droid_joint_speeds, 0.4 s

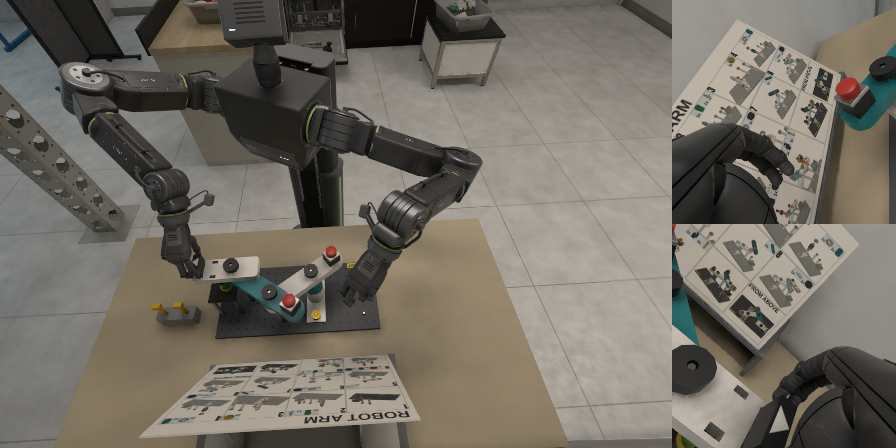R joints 120 20 -119 110 74 -46 70, 499 27 244, 0 0 -100, 86 50 0, 39, tips 12 12 104, 20 64 105, 6 64 105, -9 36 47, -18 35 43. L joints 130 104 -110 120 90 -73 4, 402 419 286, 0 0 -100, -97 26 0, 43, tips 12 -11 104, 20 -67 106, 6 -68 105, -8 -34 56, -18 -34 49. Torso joints 749. Base. Camera 657 515 899, -51 -29 -81, -45 89 -3

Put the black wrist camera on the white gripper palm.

[-0.05, 0.03, -0.01, -0.02, -0.05, 0.08, -0.04, 0.70, 0.000, 0.000, 0.000, 0.000, 0.000, 0.000, 0.000, 0.000, 0.000, 0.000, 0.000, 0.000, 0.000, 0.000, 0.000, 0.00, 0.00, 0.00, 0.00, 0.00, 0.00, 0.00, 0.46, 0.000, 0.000, 0.000, 0.000, 0.000, 0.000, 0.000, 0.000, 0.000, 0.000, 0.000, 0.000, 0.000, 0.000, 0.000, 0.000, 0.000, 0.000, 0.000]
